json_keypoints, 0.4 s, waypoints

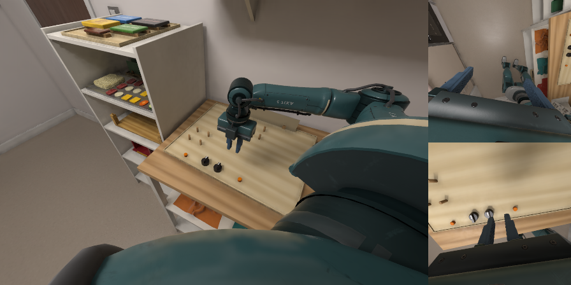R 382 -324 138, -1 0 -100, -90 -43 0, 22. L 328 296 493, 0 0 -100, 0 -100 0, 110. Base. Head -34 46. Camera 96 -46 564, 58 -39 -72, -56 -83 0
{"right": {"points": [382.9, -324.7, 257.8, 401.1, -315.2, 137.7, 363.4, -333.4, 137.9]}, "left": {"points": [328.3, 295.5, 613.3, 328.4, 230.6, 493.2, 328.4, 360.6, 493.3]}, "base": [0.0, 0.0, 0.000], "head": [-0.599, 0.797]}

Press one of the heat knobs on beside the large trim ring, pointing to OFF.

{"right": {"points": [411.6, -282.4, 201.5, 430.8, -273.3, 81.5, 392.7, -290.6, 81.4]}, "left": {"points": [328.3, 295.6, 613.2, 328.3, 230.6, 493.2, 328.3, 360.6, 493.2]}}
